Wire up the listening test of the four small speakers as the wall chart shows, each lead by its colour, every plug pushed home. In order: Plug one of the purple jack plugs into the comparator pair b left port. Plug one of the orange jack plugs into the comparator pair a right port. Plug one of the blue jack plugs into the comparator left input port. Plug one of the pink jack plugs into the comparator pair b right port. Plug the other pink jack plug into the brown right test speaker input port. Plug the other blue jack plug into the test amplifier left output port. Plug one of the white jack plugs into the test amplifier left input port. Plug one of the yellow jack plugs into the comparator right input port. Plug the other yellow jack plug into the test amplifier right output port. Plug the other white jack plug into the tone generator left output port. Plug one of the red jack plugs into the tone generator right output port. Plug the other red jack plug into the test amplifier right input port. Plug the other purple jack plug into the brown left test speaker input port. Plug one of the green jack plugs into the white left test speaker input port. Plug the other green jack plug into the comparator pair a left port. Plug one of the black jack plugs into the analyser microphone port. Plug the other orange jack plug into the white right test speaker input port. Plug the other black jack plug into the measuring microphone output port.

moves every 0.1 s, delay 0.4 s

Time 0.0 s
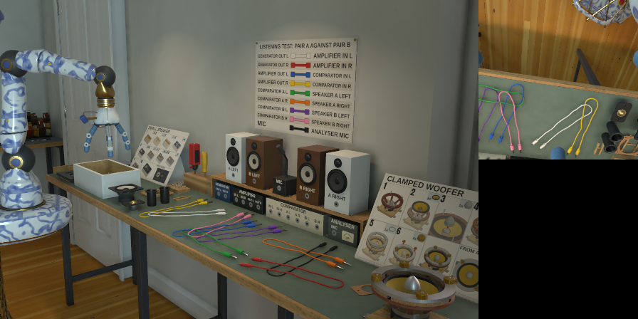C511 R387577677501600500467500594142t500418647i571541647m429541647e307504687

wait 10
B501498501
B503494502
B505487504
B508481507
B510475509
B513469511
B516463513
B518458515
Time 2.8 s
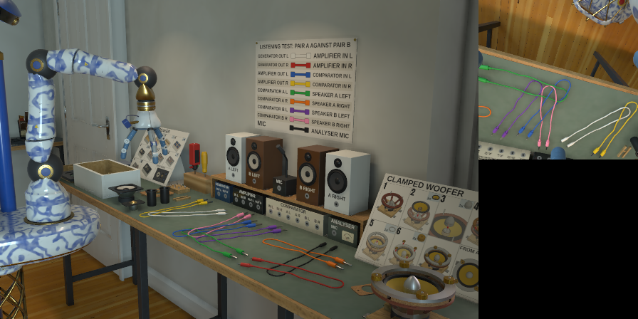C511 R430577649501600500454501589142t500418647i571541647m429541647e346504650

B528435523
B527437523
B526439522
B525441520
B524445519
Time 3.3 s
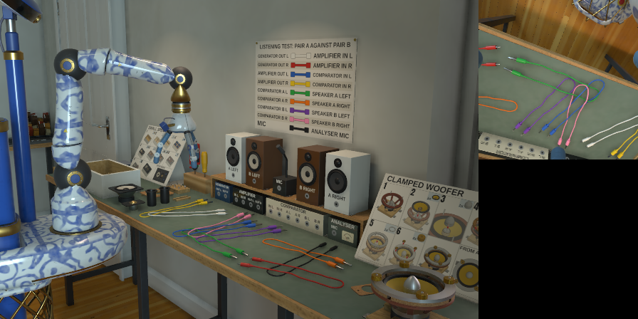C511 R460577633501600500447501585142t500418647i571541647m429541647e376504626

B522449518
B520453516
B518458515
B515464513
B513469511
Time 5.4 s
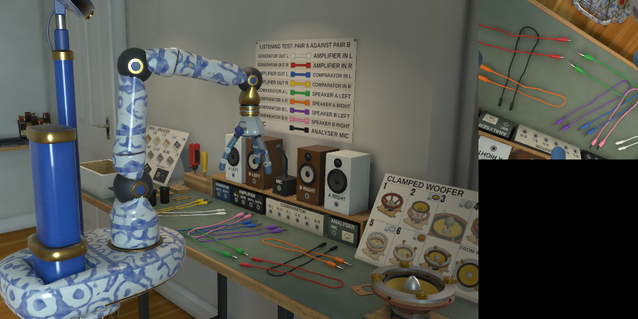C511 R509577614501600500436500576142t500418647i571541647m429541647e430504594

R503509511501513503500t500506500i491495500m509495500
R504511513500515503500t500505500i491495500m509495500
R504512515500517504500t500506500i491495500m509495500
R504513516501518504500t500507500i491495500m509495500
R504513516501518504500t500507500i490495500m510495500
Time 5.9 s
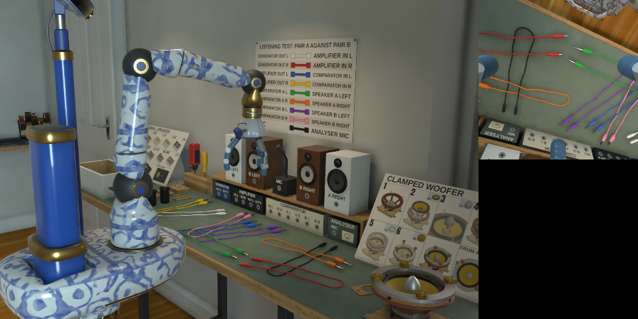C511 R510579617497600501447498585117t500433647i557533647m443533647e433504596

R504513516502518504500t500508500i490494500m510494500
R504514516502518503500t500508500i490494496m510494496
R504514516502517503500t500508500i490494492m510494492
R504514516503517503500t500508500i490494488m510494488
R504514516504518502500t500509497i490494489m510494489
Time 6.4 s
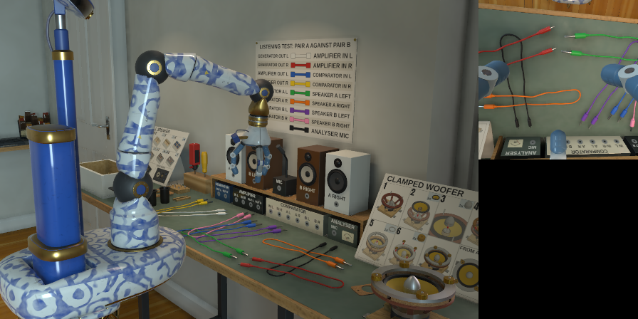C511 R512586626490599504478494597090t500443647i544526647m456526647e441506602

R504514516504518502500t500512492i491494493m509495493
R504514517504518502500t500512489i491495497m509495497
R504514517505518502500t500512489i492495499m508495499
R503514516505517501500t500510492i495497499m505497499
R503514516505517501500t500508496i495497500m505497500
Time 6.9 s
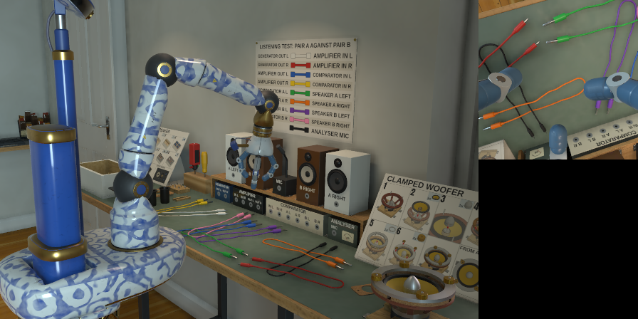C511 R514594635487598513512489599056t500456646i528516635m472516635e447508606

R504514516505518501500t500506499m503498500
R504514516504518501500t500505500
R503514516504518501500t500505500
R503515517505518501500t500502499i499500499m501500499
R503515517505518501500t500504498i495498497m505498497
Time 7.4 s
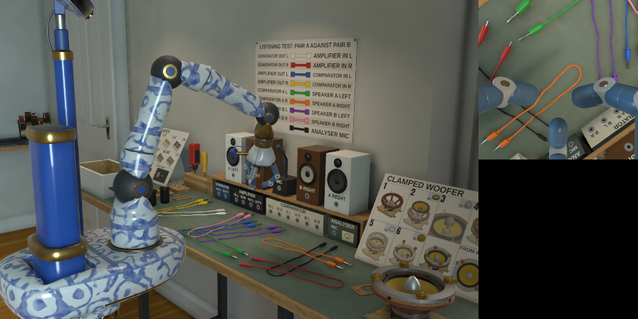C511 R516602645490596524544482588031t500473633i519510633m481511633e450509609

R504514517505517501500t500502500i500500499m501500500
R503514516505517501500t500502500i498499499m503498499
R503514516505518502500t500504498i495497497m505497497
R503514517504518502500t500501501i502501501m498501501
R503514517504518501500
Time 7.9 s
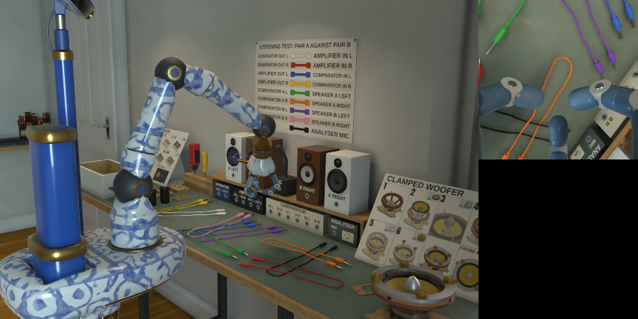C511 R518611654497594534571478567022t500478632i515509632m485509631e452510612

R503515517505518501500t500499502
R504514517505517500500
R503514517504517500500
R503514517504518500500
R503514516504518499500
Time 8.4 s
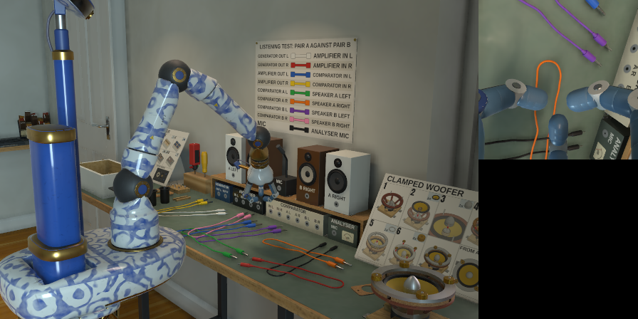C511 R520619664507591541590476537021t500481633i516509632m485509632e454512616

R503514516504518498500
R502513517504518498500
R502512516504517498500
R503511514503515497500e504505508
R503509513503513497500e505505506
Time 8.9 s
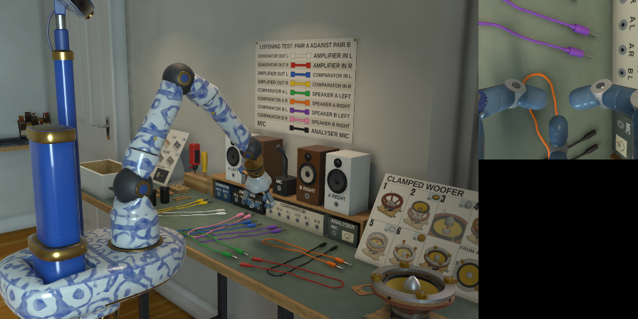C511 R523627673521588543597475503023t500481633i517510632m483510633e456515621

R501510513502513497500e502506511
R502512513502514498500e490510530
R504512515503515498500e478515545
R506510515503514496500e475517545
R506509513502512496500e478518538
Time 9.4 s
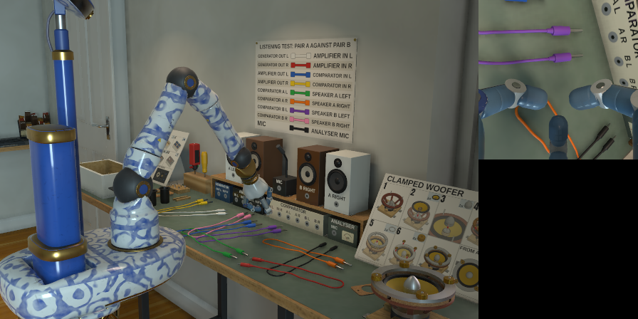C511 R525633681537584540592472473023t500481633i517510632m483510633e458517625

R506508510502509497500
R505507509501506498500
R504506506501504499500
R503504503
hold
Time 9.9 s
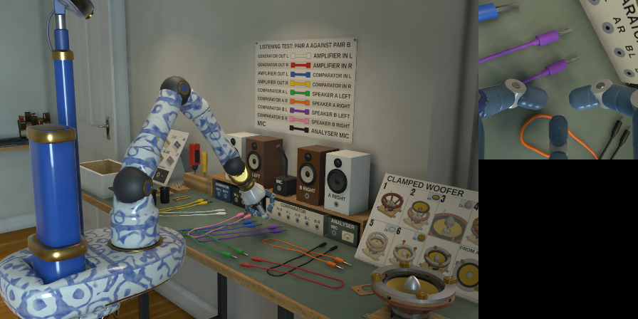C511 R527640688549581533582471451023t500481633i517510632m483510633e451525644

hold
hold
R502501502
R505503503
R508506505500501500500
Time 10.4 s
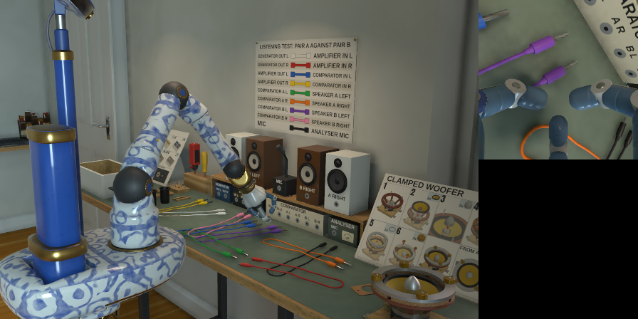C511 R528642690551580531579470446023t500481633i517510632m483510633e449529650

R511508507500501499500
R513510508500501499500
R514512508
R511511506500501500500
R507509504
R504506502
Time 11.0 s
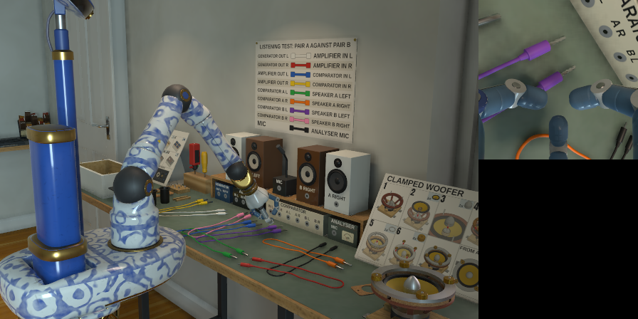C511 R531645692552580531578470446023t500481633i517510632m483510633e451532652

R502504501
R501502500
hold
hold
R500502500
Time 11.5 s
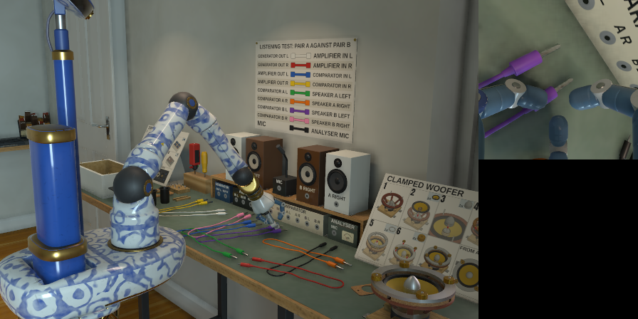C511 R537650695552580530578470445023t500481633i517510632m483510633e455538655

R500505500
R500509499
R500511499
R500509499500503500500
R500506500500505500500
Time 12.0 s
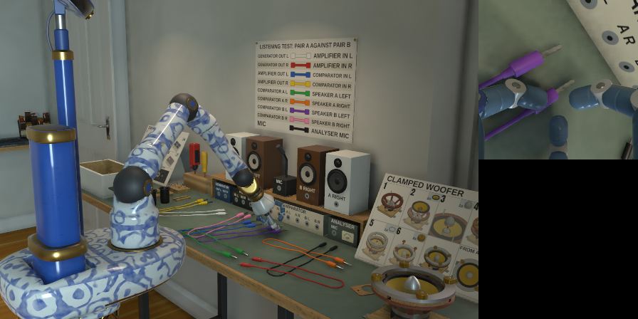C511 R537652695552580530578470445023t500481633i517510632m483510633e456539656

R500504500500509500500
R500502499500512500500
R500501499500510500500
R500501500500505500500
R500501500500502500500
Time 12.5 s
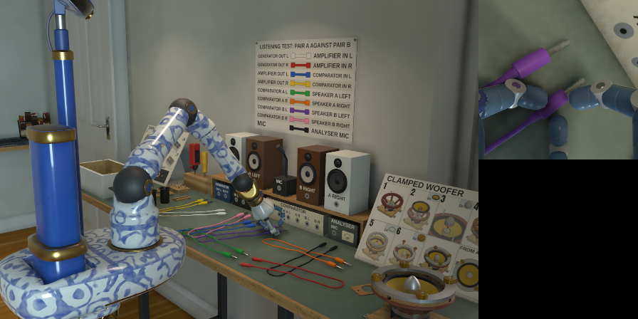C511 R537656695554580527575470440023t500481633i517510632m483510633e454543660

hold
hold
hold
R501501500
R500502500
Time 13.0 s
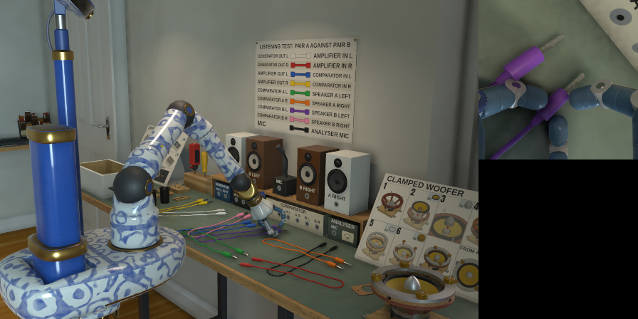C511 R537657694556580520567470432023t500481633i517510632m483510633e452545662

R500501500
hold
hold
hold
R500501500
R500502500
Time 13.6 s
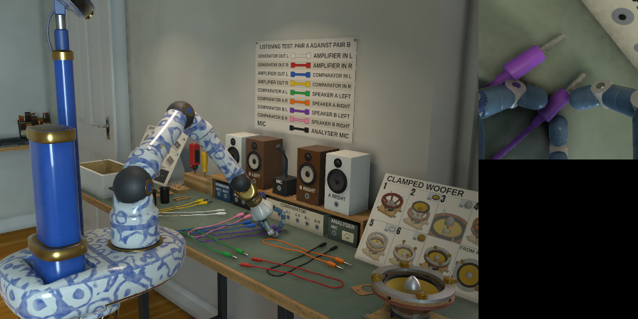C511 R537658694556580520567470432023t500481633i517510632m483510633e452546662

hold
hold
Rt500505500i496498500m504497500
hold
Rt500505500
Rt500499500i496498500m500499500
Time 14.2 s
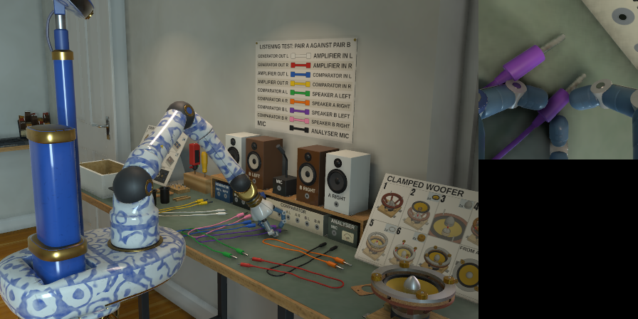C511 R537658694556580520567470432023t500481633i517510632m484510633e452546662

Ri496498500
Ri496498500
Rt500503499i498499499m503497498
Rt500505498i496498497m506496496
hold
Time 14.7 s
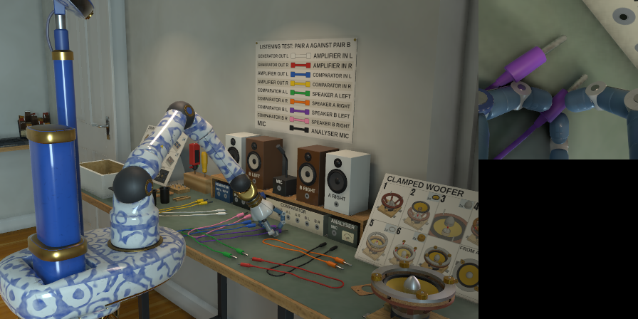C511 R537658694556580520567470432015t500484633i513508632m486509633e452546662

Rm505497497
Ri498499499
hold
hold
R500498500t500505497i497498499m507495495
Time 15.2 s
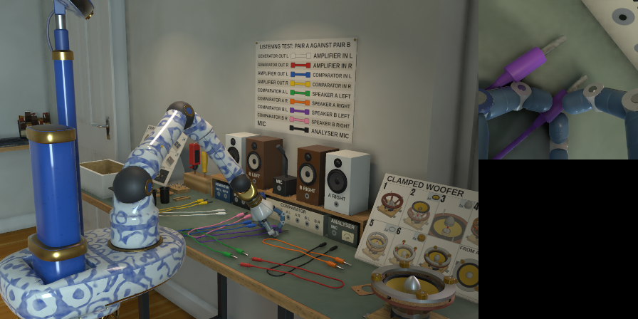C511 R537658694557580521567470432013t500485632i511506631m487508633e452546663

R500495499m507494495
R502490498500498499500t500504497i499500500m505495496
R503485498500497499500i500501501
R506482496500495499500
R509482493501492499500m504494496e507486486
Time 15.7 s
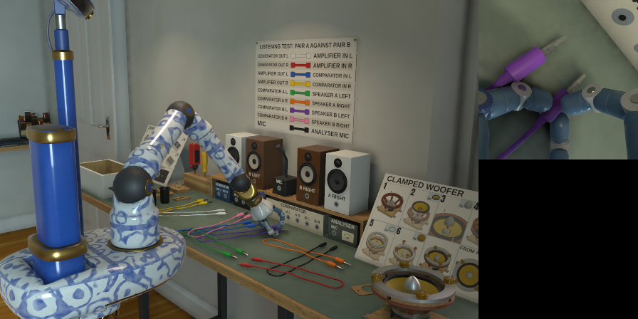C511 R537657694557580520567470432011t500485633i510506630m487509633e452546662

R512485490501490499500e510489487
R514490489501488499500e513493489
R517497490501487498500e517500492
R518503492501488498500
R517508495501490499500
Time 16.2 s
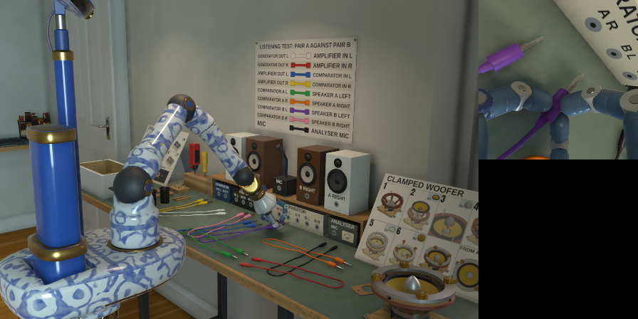C511 R540649692556579527573469439011t500485632i509506630m487509633e453540657

R515511497501492499500
R513510500501494499500i501500501
R510508502
R507505503
R505502504500499500500
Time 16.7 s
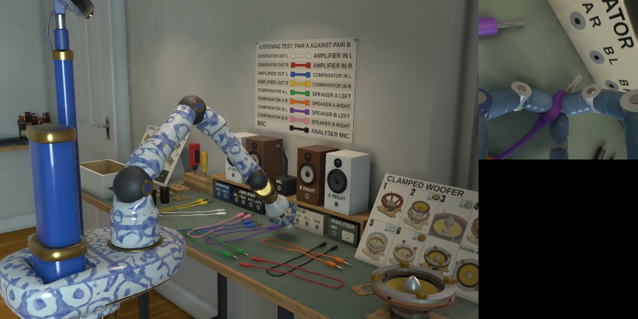C511 R549650688551577539583468455011t500485632i509506631m487508633e462541653

hold
hold
hold
hold
hold
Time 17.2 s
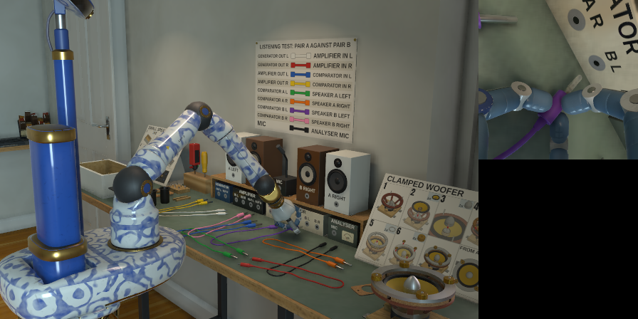C511 R553653690550576542585467458012t500485632i510506631m487508633e468545654

R501499501501500499500
hold
R502499502501501499500
R504499503501502499500
R504499504501501499500
R503499503501501499500
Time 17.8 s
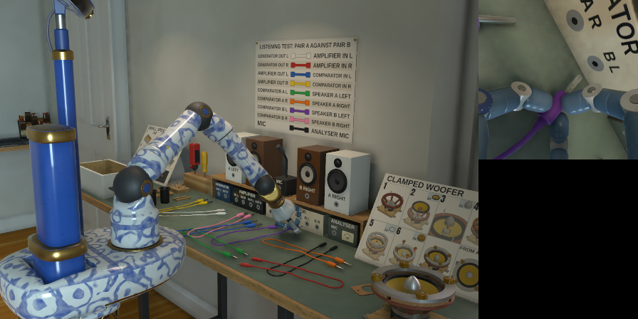C511 R554653690550576542585467458012t500485632i510506631m487508633e467546654

R503499503501501498500
R503499504501501498500
R504499504501501499500
R504499503
R504499503
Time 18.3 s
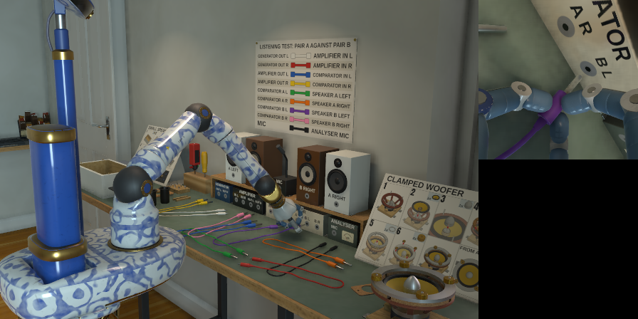C511 R555652692552574542583467456012t500485632i510506631m487508633e467547655

R504499503
R504500503
R504500503t500505497i498498498
R503500502t500503498i501500500m502496498
R502500501
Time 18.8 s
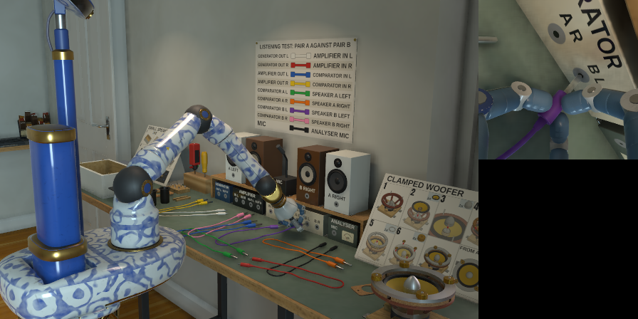C511 R557652694554573543582466455012t500485632i510506631m487508633e467548656

R501499501t500504497i500501500m503495497
Rt500503498i499500499m503496498
Rm502496498
hold
R500500500501500499500i499499499m504495497
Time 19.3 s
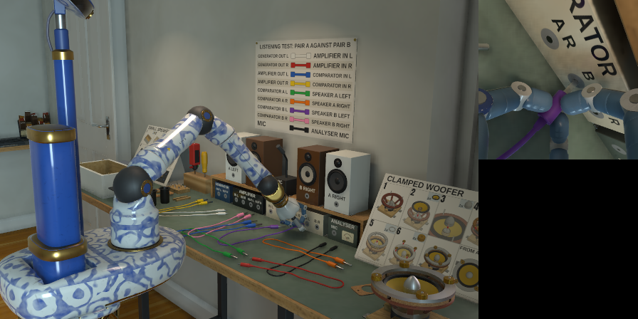C511 R559652695554573543582466455012t500485632i510506631m487508633e469549656

R500501500502499498500t500504497
R500501500503499496500i499499499m505495496
R501500500503499496500
R503500501503499496500
R504499503
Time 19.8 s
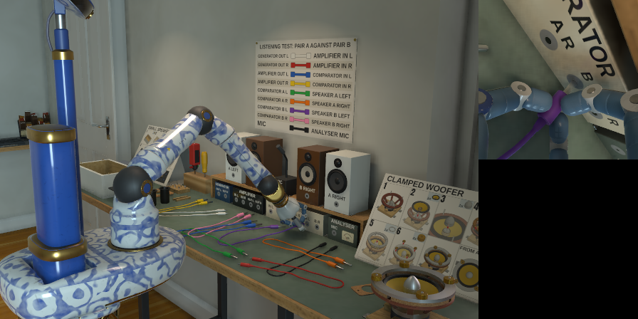C511 R559652695554572543582466454012t500485632i509506630m487508633e468550656

R504499504t500505497i499499499m505494496
R505500504t500506497i498498499m506494496
R505500504t500507496i497498498m508493494
Ri496498498m509493494
Rt500509494i495498497m510492492
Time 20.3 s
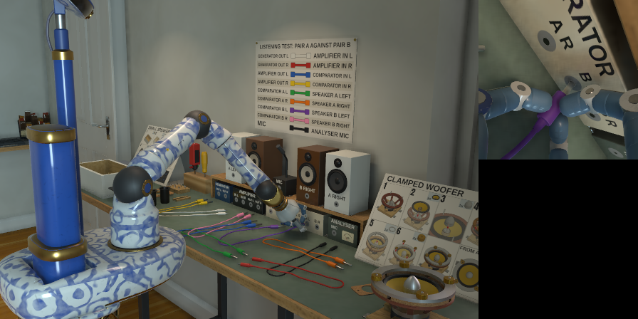C511 R560652696557567547581463454011t500485632i509505629m487508632e466553660

Ri495497497m511492492
hold
R500500500
Rt500507496i497498498m509494494
R499500499t500502498i499499499m503498498
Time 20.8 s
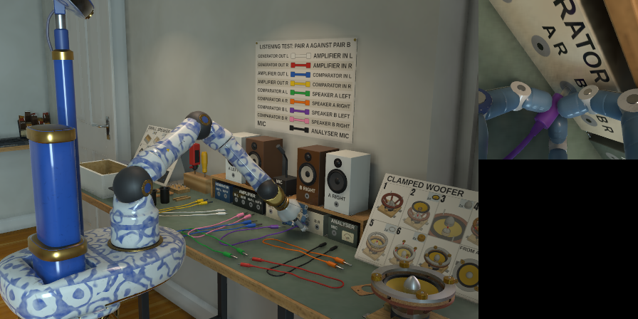C511 R561652697558567547581463454010t500485632i507504628m486507632e467554660

Rt500499500i501500500m499500500
R500500500t500498500i501501500m498500500
Rt500498500i503502501m498501500
Rt500497500m498501500
Rt500497500i503502501m497501500
Rt500498500i502501500
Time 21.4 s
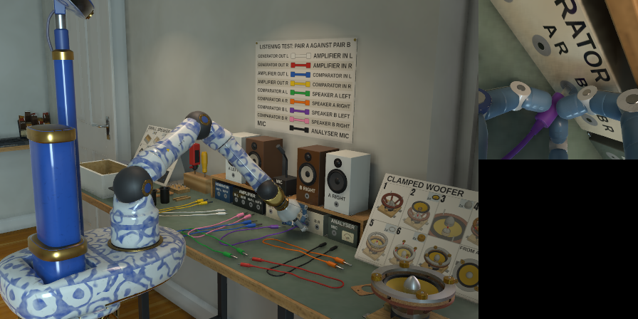C511 R561652696558567548581463454010t500484632i507504628m486508633e467554660

Ri505503502m499501500
Ri505503503
Ri505503503
R498500498501500498500i505503503
R496501497503500496500
R493501495505500495500
R492501493506500493500
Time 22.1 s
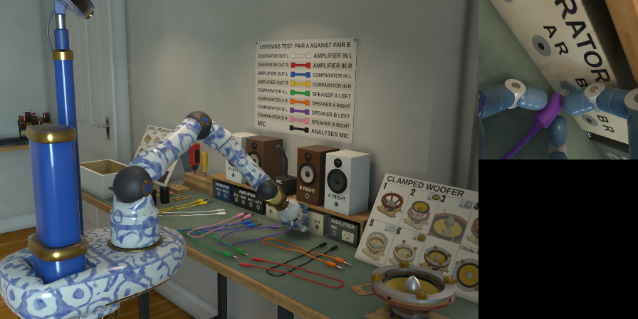C511 R561652696557567547581463454019t500480632i512507630m483510633e467554660

R494501494505500493500
R496501496503500495500
R498501497502500497500
hold
hold
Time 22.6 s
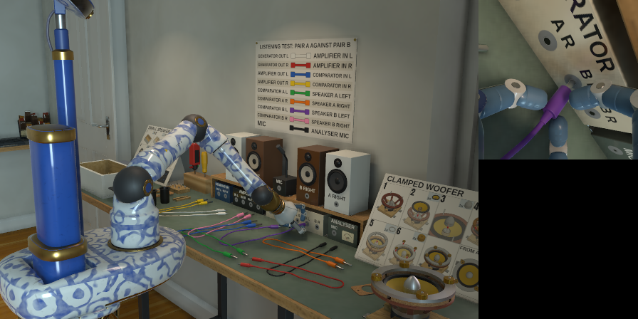C511 R558652695562559552578460452023t500480632i517510633m483510633e462558664

hold
R499500501t500505500i496498500m504497500
hold
Rt500505500i496497500m504497500
R500499500t500504500i496497500m505498500
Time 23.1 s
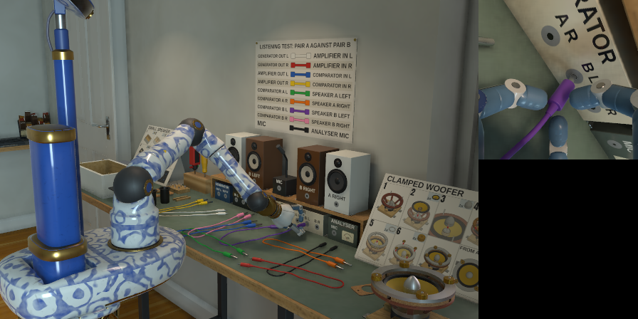C511 R557653693565554554576458451023t500480632i517510633m483510633e460560666

R502498502t500504500i496497500m505498500
R504498504t500504500i495498500m505498500
R506499505t500499500i495498500m500500499
R507499507500500500500t500501499i499500499m502499498
R509500508t500507495i493496494m511495493
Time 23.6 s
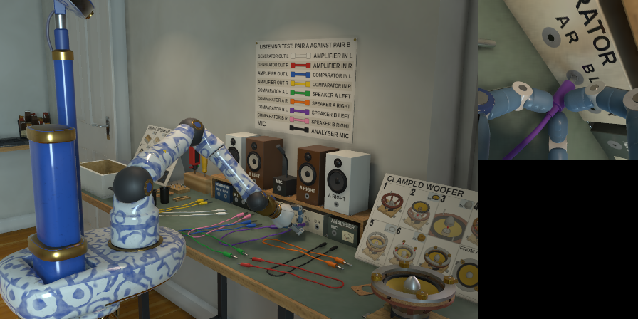C511 R557653694565554554576458451012t500486632i512507633m488507633e460560666

R509500508t500505497i498498497m509499496
R509499508m510499497
R507500507t500506497i497498499
Ri496498498m511498496
Rt500507496i496497498m511497495
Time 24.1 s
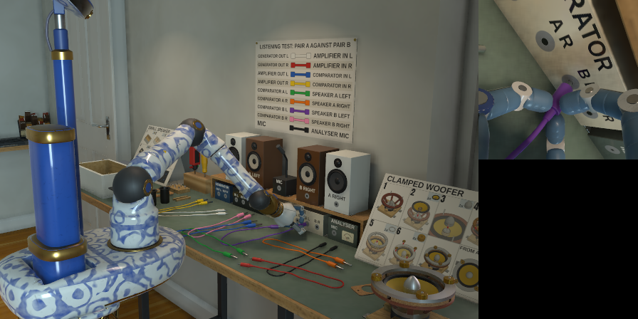C511 R559652695565555553576458451010t500486633i509505631m485505632e461561666

Rm512497495
Rt500508495i495496497m513496494
hold
R502499503t500509494i493496496m514496493
R501499502t500507496i495496497m511497495
R500500502t500502499i498499499m504499499
R500500501t500499500i501500500m499500500
Rt500498500i501501500m499500500
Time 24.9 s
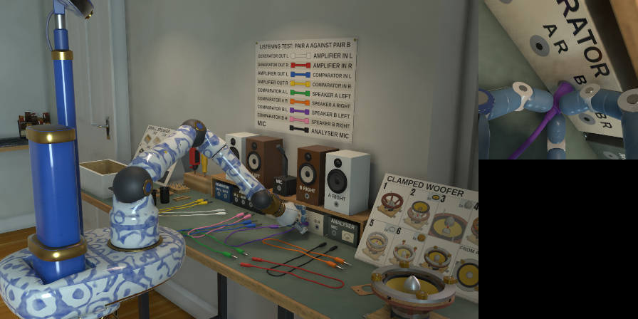C511 R561652696565555553576458450010t500486633i509505631m486506632e462561666

Rt500497500i502501500m498501500
Rt500497500i503502500m497501500
Rt500496500i504502500m496502500
Rm496502500
Rm498502500
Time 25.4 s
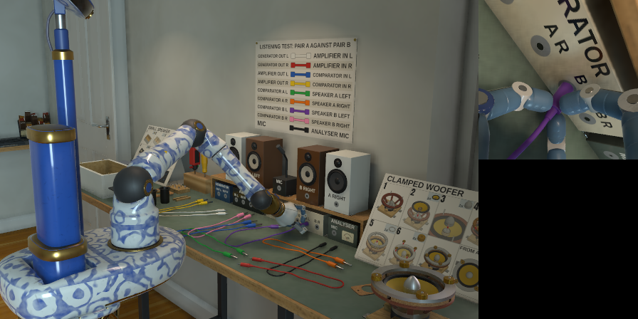C511 R561652696565554553576458451011t500485633i509505631m485506632e462561666

Ri503502500m501501500
Ri503502501m502501500
hold
R499499499i502501501
R498497498
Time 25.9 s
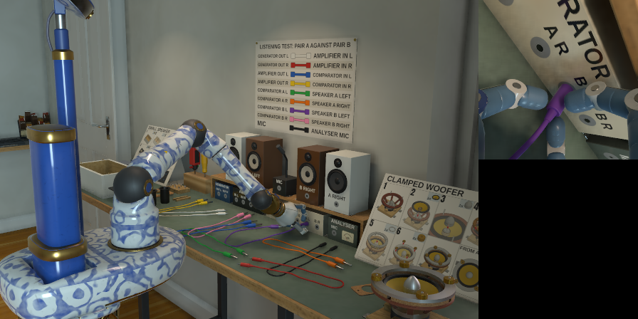C511 R561652697565554553576458451021t500481633i513508631m481509632e462561666

R497494497
R497492495500502501500
R497490492499504501500
R498488488499506502500
R498487484499509503500
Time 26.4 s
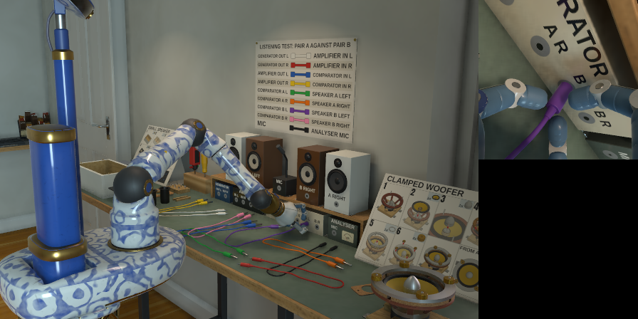C511 R560652696565554553576458451023t500480633i516509632m483509632e461561666

R500487480499512503500
R501489475499514503500
R502492472499516504500e487492501
R502494470499517505500e486497504
R503496468499518505500e490499503
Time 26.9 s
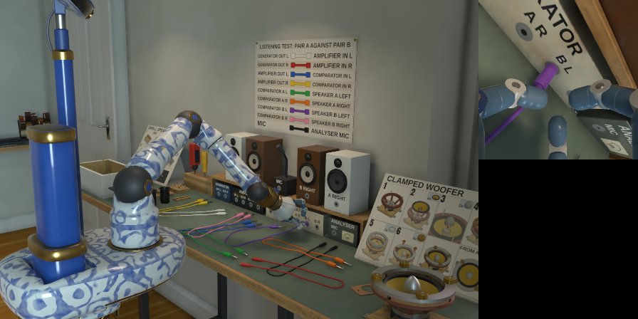C511 R559646689569557545571460443023t500480633i516509632m483509632e458554664

R504498466499518505500e495498501
R505499466499518505500e500496498
R504498466499518505500e504493495
R504498465499518505500e508490490
R505499465499518505500e514486484
